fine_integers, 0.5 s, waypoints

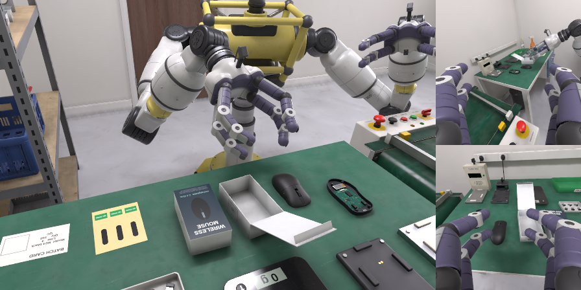R 943 -128 935, 83 35 -43, 37 -93 -4, 92, tips 29 -59 235, 29 59 235, -29 59 235, -29 -59 235. L 617 381 1045, 81 -58 -7, -58 -78 -24, 202, tips 29 117 235, 29 -117 234, -29 -117 234, -29 117 234. Camera 1550 -309 1306, -84 9 -54, 9 100 3
94306,-12846,93454,-24407,-4397,-15253,9160,2949,-5852,23483,2948,5868,23471,-2948,5868,23471,-2948,-5850,23474,61727,38084,104479,19337,-8969,19477,20170,2948,11688,23451,2948,-11691,23447,-2948,-11691,23447,-2948,11690,23447

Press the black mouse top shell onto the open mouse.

97823,-6883,90963,-25970,-3997,-14407,9197,2948,-5866,23504,2948,5919,23494,-2948,5918,23494,-2948,-5906,23498,61695,38085,104531,19288,-8982,19488,20170,2948,11688,23451,2948,-11692,23447,-2948,-11692,23447,-2948,11690,23448
